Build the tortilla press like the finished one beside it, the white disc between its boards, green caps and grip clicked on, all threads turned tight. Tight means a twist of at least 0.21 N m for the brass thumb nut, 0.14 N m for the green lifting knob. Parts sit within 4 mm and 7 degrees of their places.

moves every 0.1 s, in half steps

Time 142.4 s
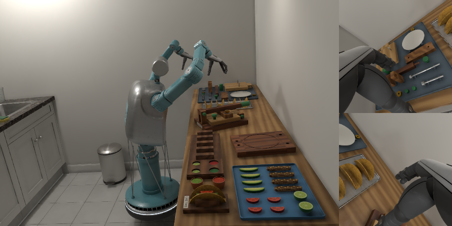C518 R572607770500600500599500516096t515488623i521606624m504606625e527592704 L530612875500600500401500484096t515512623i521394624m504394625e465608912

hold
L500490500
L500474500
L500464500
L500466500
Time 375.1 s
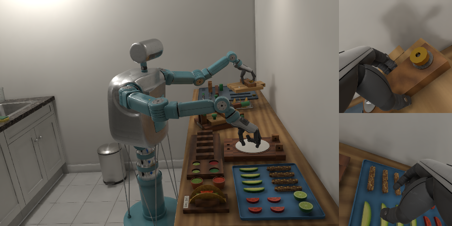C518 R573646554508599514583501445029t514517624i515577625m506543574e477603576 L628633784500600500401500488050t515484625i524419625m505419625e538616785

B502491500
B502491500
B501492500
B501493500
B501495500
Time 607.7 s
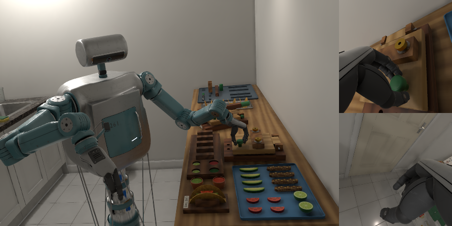C518 R448614434513599510554501416029t515517624i515577625m506543574e361588472 L569660594500600500410500457030t516476624i524431626m507430625e506639638

Lt500496500i500500499m500499500
L499500498
Lt499500500i500503500m500502500
Lt500497499i499506499m499505499
Lt501493498i499509499m499508498
L499502498500524500500t501490497
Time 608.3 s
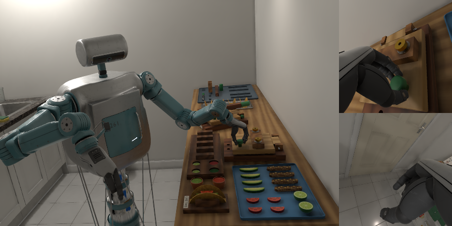C518 R448614434513599510554501416029t515517624i515577625m506543574e361588472 L570660594500600500409500459025t515473624i524433625m506432625e506639638

L500502500500570500500t501490497m500506498
L498502501498604501500
L498500501498614501500t500490498
L498500501500616500500
L498502501500616500500
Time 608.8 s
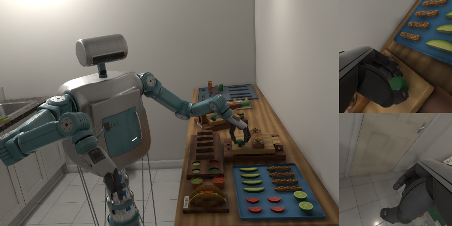C518 R448614434513599510554501416029t515517624i515577625m506543574e361588472 L569660594500600501414500550025t515473624i524434626m506432625e506634660

L501502502498614501500
L503500503498612501500
L504500502500610500500
L504502502500612500500
L503502500500616500500
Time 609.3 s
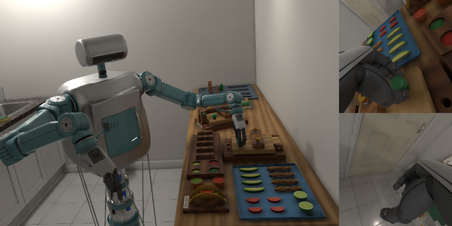C518 R448614434513599510554501416029t515517624i515577625m506543574e361588472 L570660594500600501498499600025t516473624i524434626m506433625e515621663

L504502499500616500500
L504502499500616500500
L503502497501614502500
L500502497501596502500
L500500497503554500500t497490497m500504499
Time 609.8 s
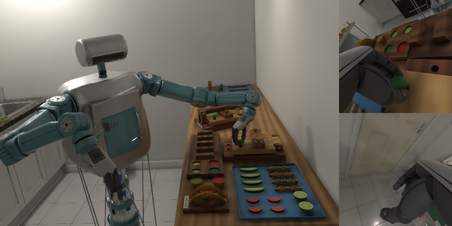C518 R448614434513599510554501416029t515517624i515577625m506543574e361588472 L570660594500600499580501560025t517473624i524434626m506433625e528610635

L499500498503518500500
hold
hold
Lt500494499i499503499m500503499
Lt500499500i500501500m500501500
Lt500501500i500499500m500499500
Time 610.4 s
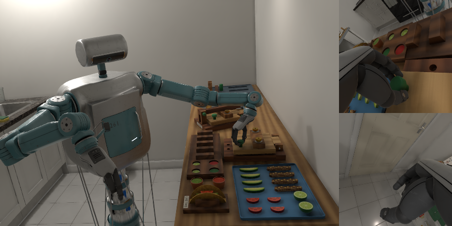C518 R448614434513599510554501416029t515517624i515577625m506543574e361588472 L570660594500600500582500558027t515475624i524434626m506432625e529608632

Lt500501500i500498500m500498500
Lt500501500i500497500m500497500
Lt500502500i500497500m500497500
Lt500503500i500497500m500497500
hold
Lt500501500i500497500
hold
L500500500500484500500
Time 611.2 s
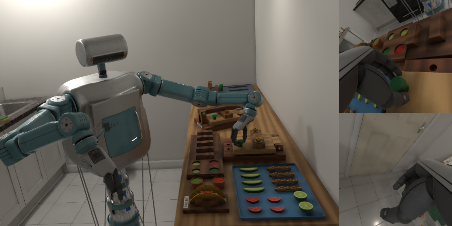C518 R448614434513599510554501416029t515517624i515577625m506543574e361588472 L570660594500600500581500559035t515478624i524428626m506428625e529608632

L500502500500442500500t500501500
L500500503500406500500
L498498504500392500500
L497496500499390498500
L497498497497388500500
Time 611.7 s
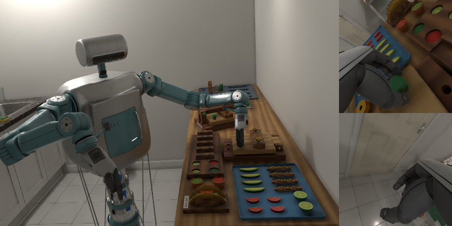C518 R448614434513599510554501416029t515517624i515577625m506543574e361588472 L570661594500600502508498600036t515479624i524427626m506428625e520619656

L497498497497406500500
L499498498497448500500
hold
L500500500
hold
Lt501496500i500506500m500504500
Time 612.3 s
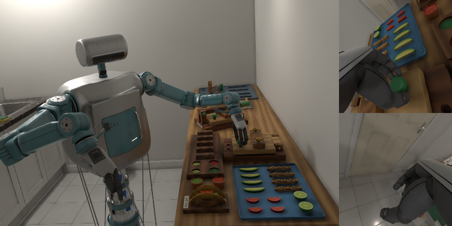C518 R448614434513599510554501416029t515517624i515577625m506543574e361588472 L570660594500600500474500597036t515479624i524427626m506428625e514621665

Lt501495500m500505500
Li500506500
Lt500496500i500507500m501500500
Li500507500m500499500
Lt500499500i499502499m500502499
